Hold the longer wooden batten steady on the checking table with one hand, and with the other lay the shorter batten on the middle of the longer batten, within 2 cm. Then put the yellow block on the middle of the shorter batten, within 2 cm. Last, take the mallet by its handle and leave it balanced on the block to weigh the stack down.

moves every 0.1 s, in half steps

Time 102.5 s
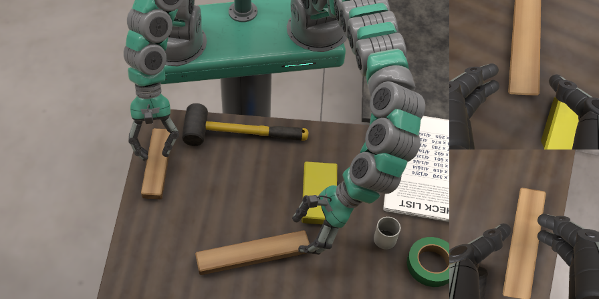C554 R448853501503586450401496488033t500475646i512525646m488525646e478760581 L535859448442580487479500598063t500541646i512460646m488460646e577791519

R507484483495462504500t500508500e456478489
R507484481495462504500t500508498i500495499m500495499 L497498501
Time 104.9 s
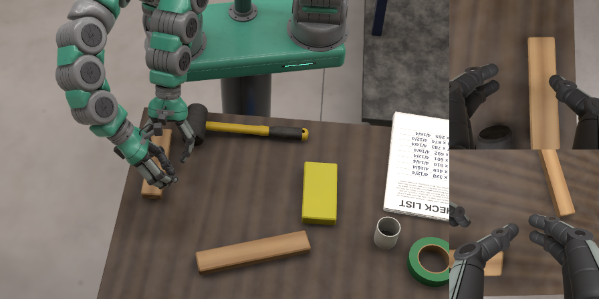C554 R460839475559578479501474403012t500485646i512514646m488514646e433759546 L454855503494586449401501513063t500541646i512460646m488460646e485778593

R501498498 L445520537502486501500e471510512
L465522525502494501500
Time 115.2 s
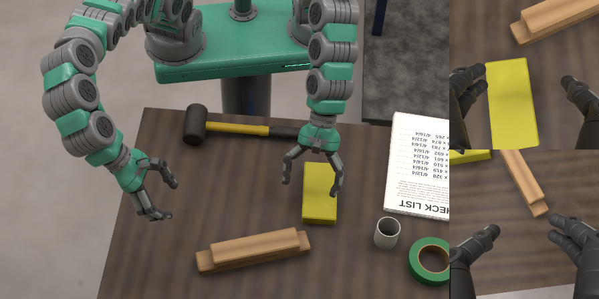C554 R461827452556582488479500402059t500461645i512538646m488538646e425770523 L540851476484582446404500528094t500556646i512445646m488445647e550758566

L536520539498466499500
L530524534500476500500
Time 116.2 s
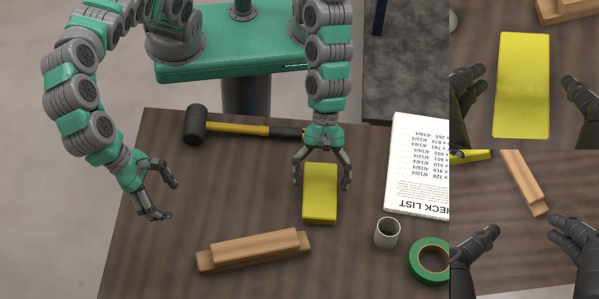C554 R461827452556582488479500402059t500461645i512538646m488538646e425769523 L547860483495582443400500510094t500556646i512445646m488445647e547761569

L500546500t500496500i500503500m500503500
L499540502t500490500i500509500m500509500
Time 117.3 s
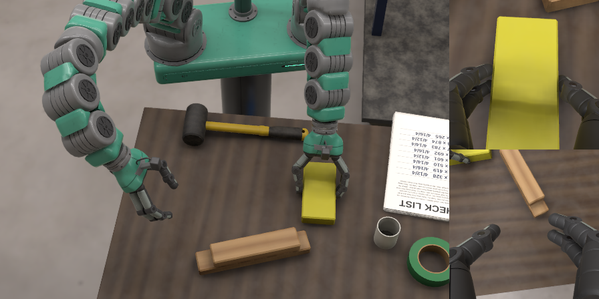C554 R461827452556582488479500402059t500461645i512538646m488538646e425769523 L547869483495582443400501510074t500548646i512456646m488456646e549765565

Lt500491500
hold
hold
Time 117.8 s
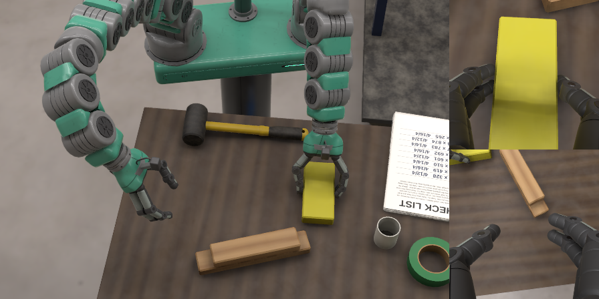C554 R461827452556582488479500402059t500461645i512538646m488538646e425769523 L547869483495582443400501510070t500546646i512459647m488459647e549764566

L497442496499504502500t500491499i500508499m500508499
L494428490499512502500
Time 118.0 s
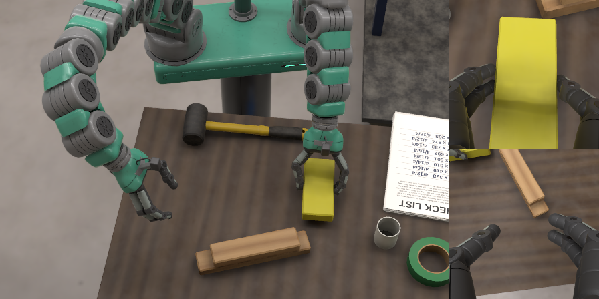C554 R461827452556582488479500402059t500461645i512538646m488538646e425770523 L547862483494582443401500511069t500546646i512459647m488460647e548762568

L486430484500522500500
L479446476500532500500
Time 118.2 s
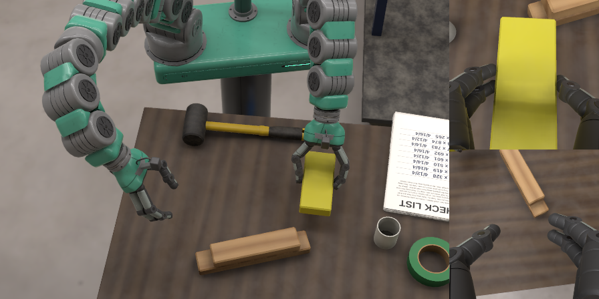C554 R461826452556582488479500402059t500461645i512538646m488538646e425770523 L545855481490582443402500518067t500545646i512460646m488460646e550758570

L475462469500538500500
L471472465500538500500
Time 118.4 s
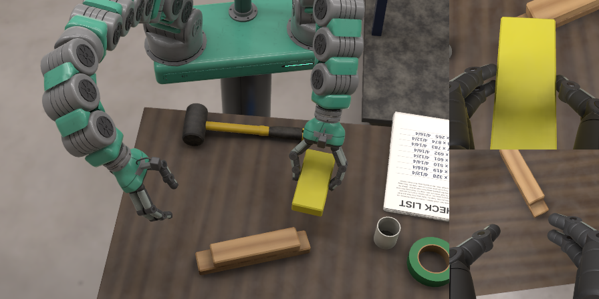C554 R461826452556582488479500402059t500461645i512538646m488538646e425769523 L543851478483582446405501531067t500544645i512461646m488461646e554757568

L466478462500538500500
L465486459499538502500t500490499i500508499m500508499
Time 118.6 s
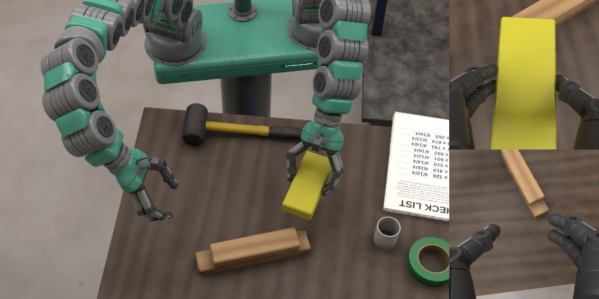C554 R461826452556582488479500402059t500461645i512538646m488538646e425769523 L539848474476582449410501544066t500544645i512461646m488461646e557757564

L465490459499538502500
L465492459499538502500
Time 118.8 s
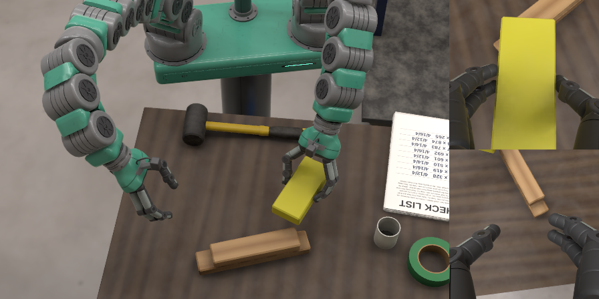C554 R461827452556582488479500402059t500461645i512538646m488538646e425769523 L535847470469582453417500556065t500544645i512461646m488462646e561759558

L461490457499538502500t500492500i500507500m500507500
L463498458500538500500t500493500i500506500m500506500
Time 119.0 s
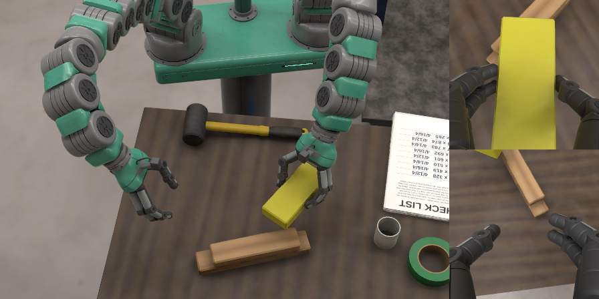C554 R461827452556582488479500402059t500461645i512538646m488538646e425769523 L532846467464582456423500564064t500543645i512462646m488462646e563761552

L464494457498536499500t500495500i500505500m500504500
L461496457499536502500i500504500
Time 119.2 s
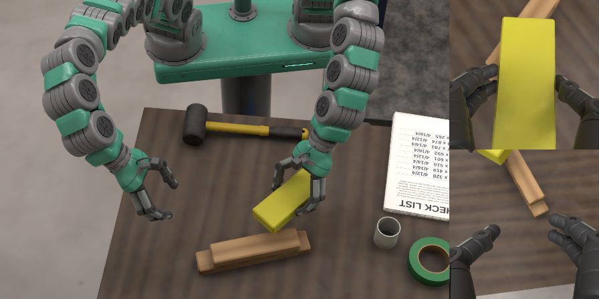C554 R461827452556582488479500402059t500461645i512538646m488538646e425769523 L528846463459583462433500574064t500543645i512462646m488462647e563764546

L460498459499536502500t500496500m500503500
L463500458499538502500i500503500
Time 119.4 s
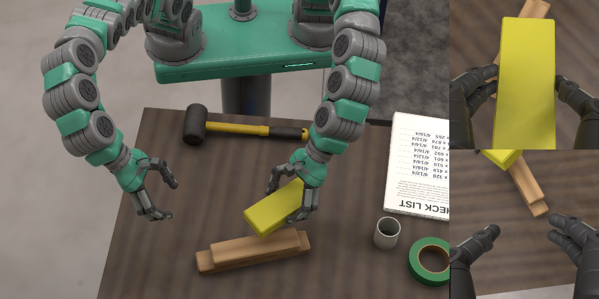C554 R461827452556582488479500402059t500461645i512538646m488538646e425769523 L523845457453582469446500584064t500544646i512462647m488462647e562768539

L462500456497538501500
L462502456499536502500t500495500
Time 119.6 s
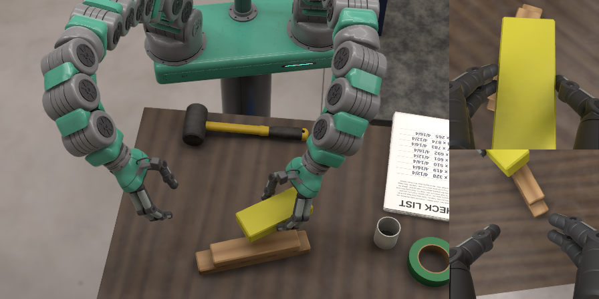C554 R461827452556582488479500402059t500461645i512538646m488538646e425769523 L519846453449582476458500591065t500544646i512462647m488462647e561774531

L463500458499532502500t500494500i500505500
L467504460500526500500t500493499i500505499m500505499
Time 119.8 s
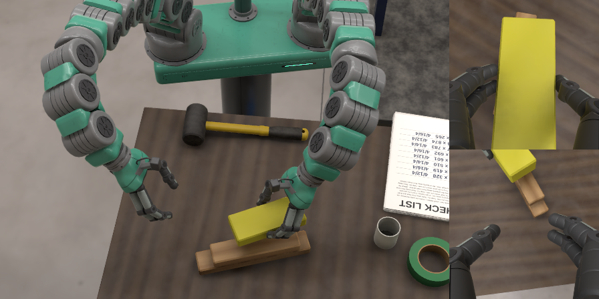C554 R461827452556582488479500402059t500461645i512538646m488538646e425769523 L515845449446582483470500595065t500544646i512462647m488462647e559781524

L468508466497520501500i500506499e489564443
L470514471499512502500e493552456
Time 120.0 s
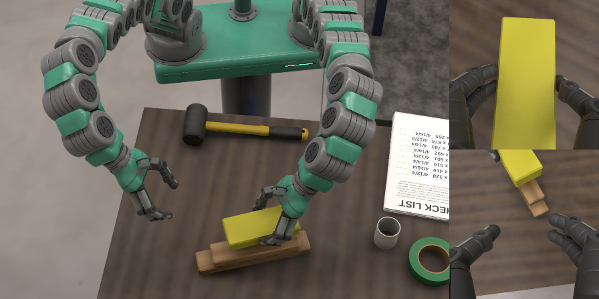C554 R461827452556582488479500402059t500461645i512538646m488538646e425769523 L511846445445583487477501597065t500544645i512462647m488462647e557788517

L481512481t500494500
L489508490t500495500i500504500m500504500
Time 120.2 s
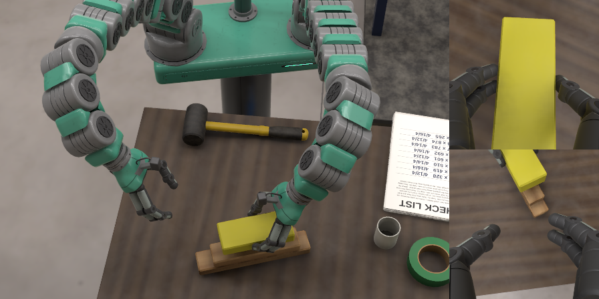C554 R461827452556582488479500402059t500461645i512538646m488538646e425769523 L508848443445582488479500598064t500544645i512462646m488462646e556792514

L499500497
R500500500 Lt500496500m500503500
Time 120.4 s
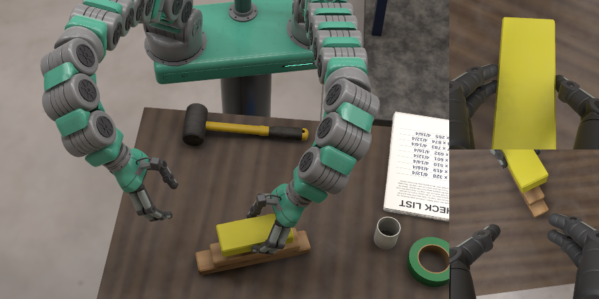C554 R461827452556582488479500402059t500461645i512538646m488538646e425769523 L508848443444582488479500598065t500544645i512462647m488462647e556793514

Lt500495500
L502506501
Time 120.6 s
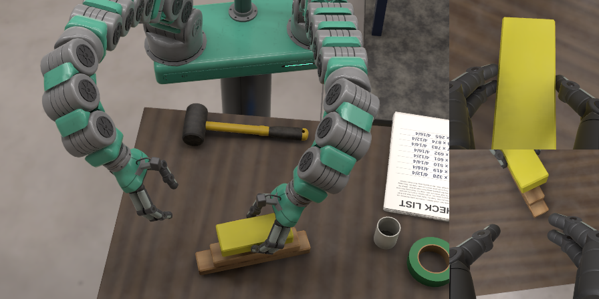C554 R461827452556582488479500402059t500461645i512538646m488538646e425770523 L508848443444582488479500598065t500544645i512462647m488462647e556793514

R500500500 L503520499498500499500
L501530498t500493500m500504500
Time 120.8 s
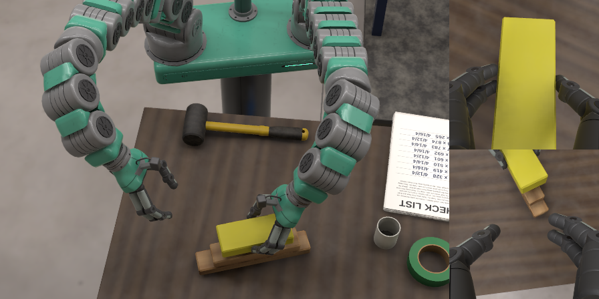C554 R461827452556582488479500402059t500461645i512538646m488538646e425770523 L509850443444582488479500598065t500544645i512462647m488462647e556793514

L501530498i500505499
L500528500m500505499
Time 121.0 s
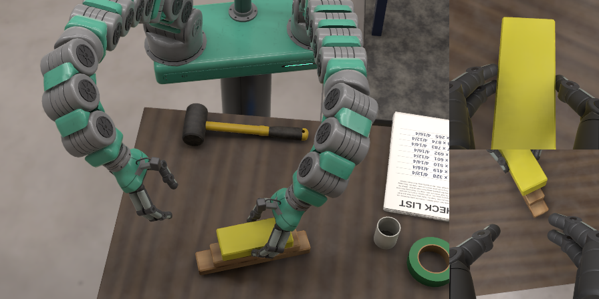C554 R461827452556582488479500402059t500461645i512538646m488538646e425770523 L508852442444582487479501598065t500544646i512462647m488462647e556793514

L500524500
L500516500t500497500i500503500m500503500
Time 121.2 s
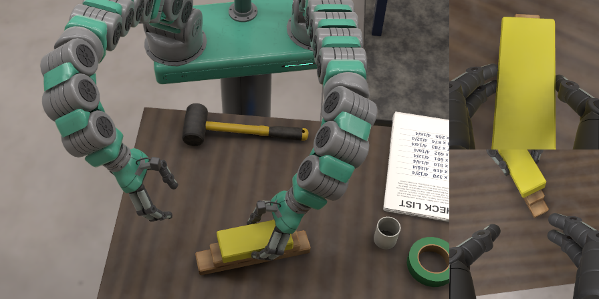C554 R461827452556582488479500402059t500461645i512538646m488538646e425770523 L508856443444582487479501598065t500544646i512462646m488462647e556794514

Lt500500499i500500501m500499500
Lt500501500i500499500
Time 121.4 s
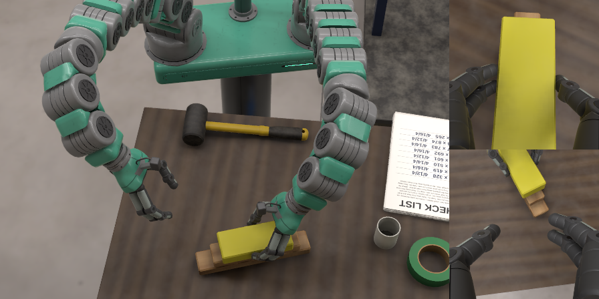C554 R461827452556582488479500402059t500461645i512538646m488538646e425770523 L509856443444582487479501598065t500544646i512462647m488462647e556794514

Lt500502500i500498500m500498500
Lt500502500i500497500m500497500
Lt500502500i500497500m500497500
Lt500508500i500490500m500490500
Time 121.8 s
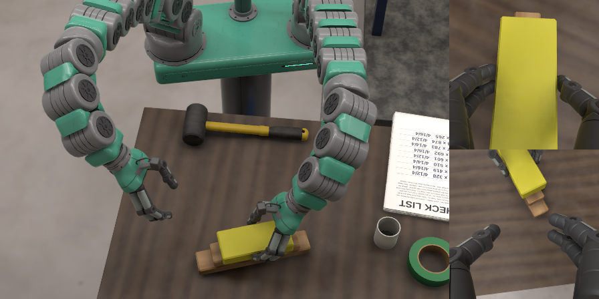C554 R461827452556582488479500402059t500461645i512538646m488538646e425770523 L509856443444582487479501598070t500547645i512459647m488459647e556794514

Lt500510500i500488500m500488500
Lt500507500
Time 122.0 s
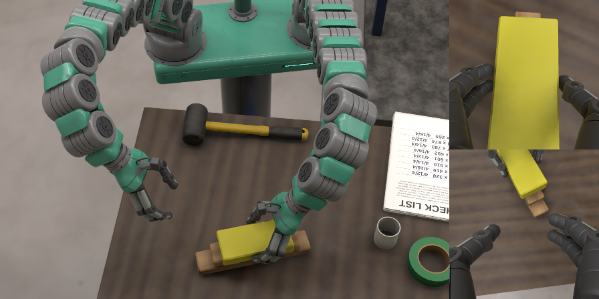C554 R461827452556582488479500402059t500461645i512538646m488538646e425770523 L509856443444582487479501598083t500552646i512452647m488452647e556794514

Lt500502500
hold
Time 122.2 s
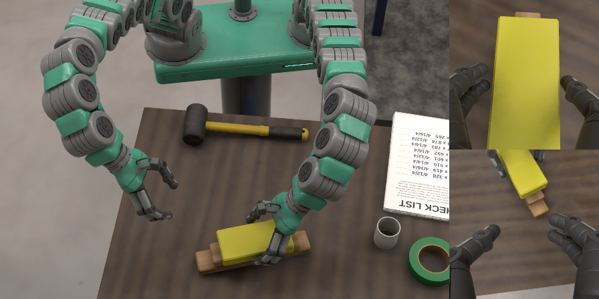C554 R461827452556582488479500402059t500461645i512538646m488538646e425770523 L509856442444582487479501598090t500555646i512447647m488447647e556794514

hold
Lm500499500
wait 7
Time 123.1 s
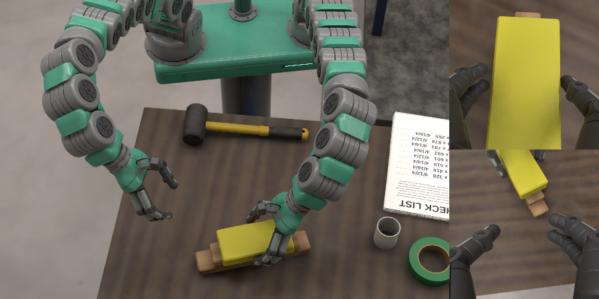C554 R461827452556582488479500402059t500461645i512538646m488538646e425770523 L509856442444582487479501598090t500554646i512447647m488447647e556794514

L500482500
L500462504t500497500i500502500m500502500
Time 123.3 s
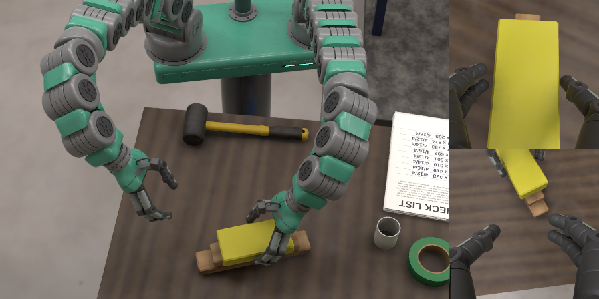C554 R461827452556582488479500402059t500461645i512538646m488538646e425770523 L509854442444582487479501598090t500554646i512447647m488447647e556794514

L502446526501500498500t500491500i500508500m500508500
L505442555501502498500t500488500i500511500m500512500
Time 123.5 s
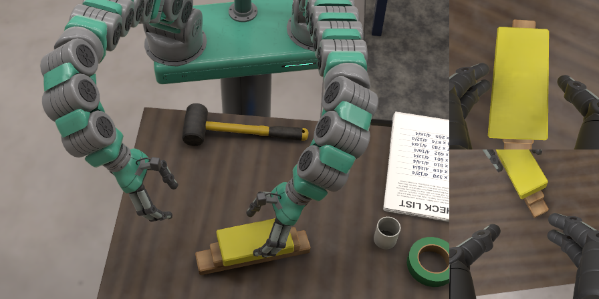C554 R461827452556582488479500402059t500461645i512538646m488538646e425770523 L509850444445582487479501598085t500552646i512449647m488449647e556790516

L509452579502506496500i500511500m500512500
L509470590503510495500t500494500i500511500m500512500
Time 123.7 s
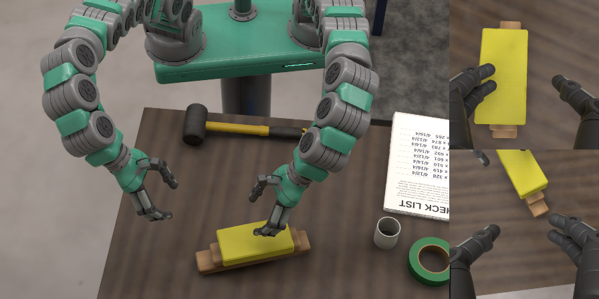C554 R461827452556582488479500402059t500461645i512538646m488538646e425770523 L510844455446583488481501598068t500543646i512458647m488458647e556780523

L509486599502512492500t500496500i500512500m500512500
L511494605503512490500t500496500i500512500m500512500
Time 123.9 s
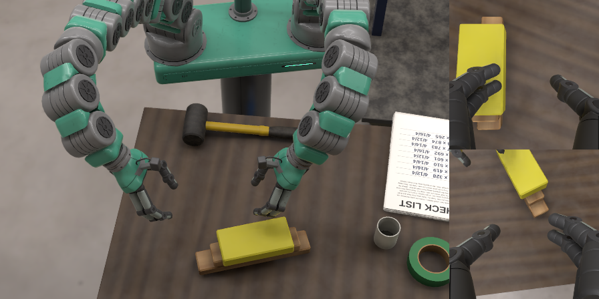C554 R461827452556582488479500402059t500461645i512538646m488538646e425770523 L511843466448585491485502599059t500541646i512465647m488465647e557772531

L514498608503514490500t500493500i500505500m500505500
L514500608502514492500t500489500i500505500m500504500
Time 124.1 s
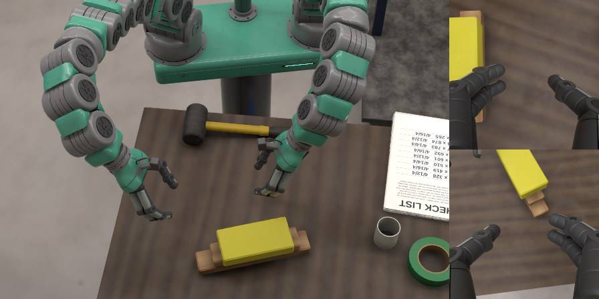C554 R461827452556582488479500402059t500461645i512538646m488538646e425770523 L512843477450586493490502599052t500538646i512469647m488469647e556765539

L512506608505514491500t500496499i500503499m500503499
L511510609505514491500t500499500i500502500m500501500
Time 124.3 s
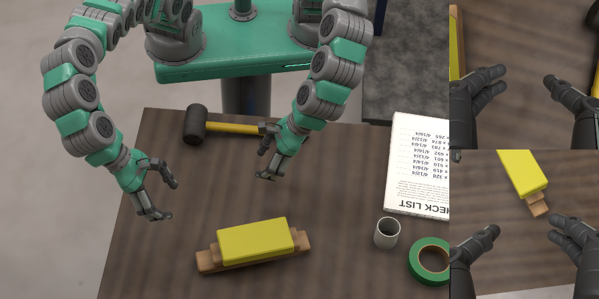C554 R461827452556582488479500402059t500461645i512538646m488538646e425770523 L513843486451587495493501600046t500533646i512470647m488470647e557760548

L512512608503514490500t500497500i500501500m500501500
L512514608503514490500t500496500i500502500m500502500
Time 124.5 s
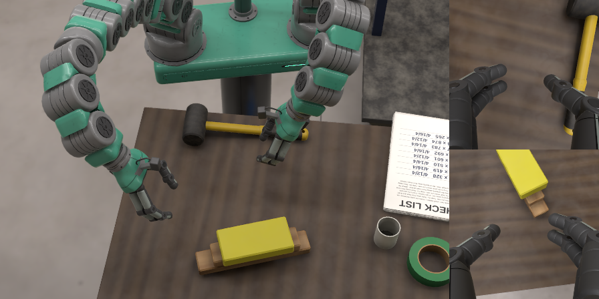C554 R461827452556582488479500402059t500461645i512538646m488538646e425770523 L515845497454589498498501600046t500534645i512471647m488471647e556757556

L512516608502514492500t500499500i500501500m500501500
L511524605502512492500t500499500i500501500m500501500
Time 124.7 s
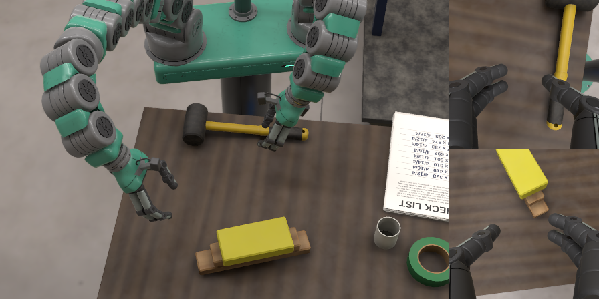C554 R461827452556582488479500402059t500461645i512538646m488538646e425770523 L516847511457590500503501600043t500531645i512472647m488472647e556754563

L510530598502510492500t500499500
L509538588502510492500
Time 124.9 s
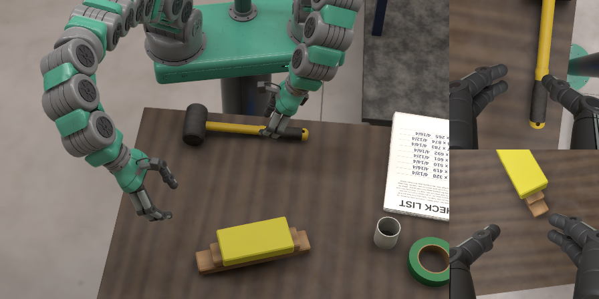C554 R461827452556582488479500402059t500461645i512538646m488538646e425770523 L517850522459591502507501600042t500531645i512472647m488472647e556752571

L506538562
L504536536i500499500
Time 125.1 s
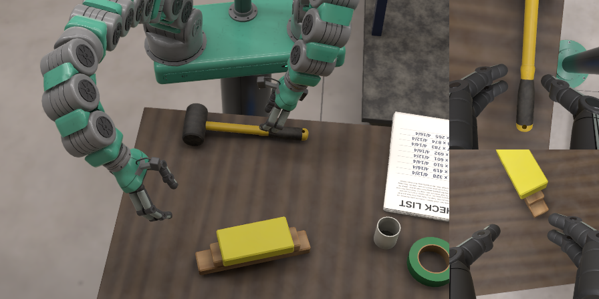C554 R461827452556582488479500402059t500461645i512538646m488538646e425770523 L518855528460592503508500600041t500530645i512472647m488472647e556752575

L502524513m500499500
L501510503501502498500
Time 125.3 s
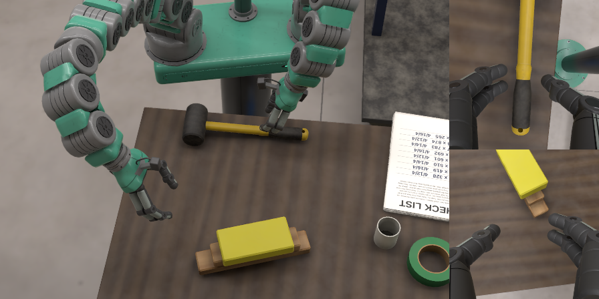C554 R461827452556582488479500402059t500461645i512538646m488538646e425770523 L518857528460592503509500600042t500530645i512471647m488472647e556753575

hold
hold
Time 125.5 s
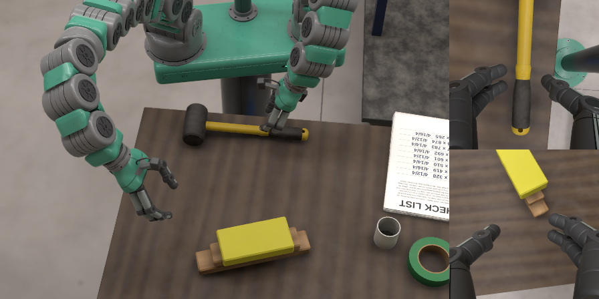C554 R461827452556582488479500402059t500461645i512538646m488538646e425770523 L518857529461592504509500600042t500530645i512471647m488471647e556753574

L501516498
L501532498
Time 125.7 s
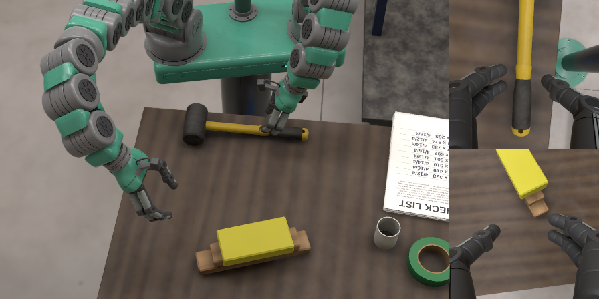C554 R461827452556582488479500402059t500461645i512538646m488538646e425770523 L518858528461592504509500600042t500530645i512471647m488471647e556754574

L500546500
L499550502t500497500i500503500m500503500
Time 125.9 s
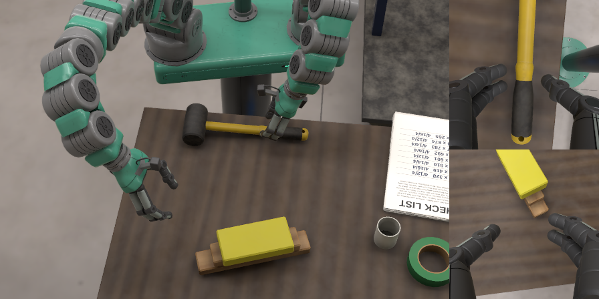C554 R461827452556582488479500402059t500461645i512538646m488538646e425769523 L518862528461592504509500600042t500530645i512471647m488471647e556756572

L499544502t500495500i500505500m500505500
L500530500t500495500i500505500
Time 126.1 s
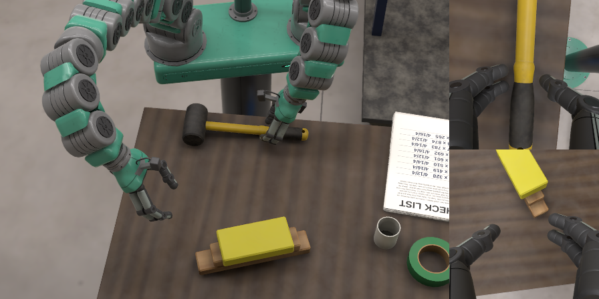C554 R461827452556582488479500402059t500461645i512538646m488538646e425769523 L518868528461592504509500600036t500527645i512474647m488474647e557759569

L500514500t500495500i500505500m500505500
Lt500495500i500505500m500505500
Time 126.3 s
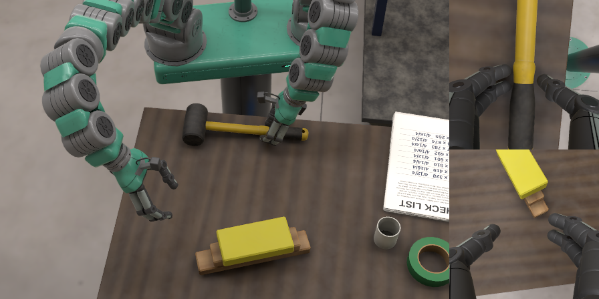C554 R461827452556582488479500402059t500461645i512538646m488538646e425770523 L518869528461592504509500600032t500525645i512476647m488476646e557760568

Lt500495500i500505500m500505500
Lt500495500i500505500m500505500
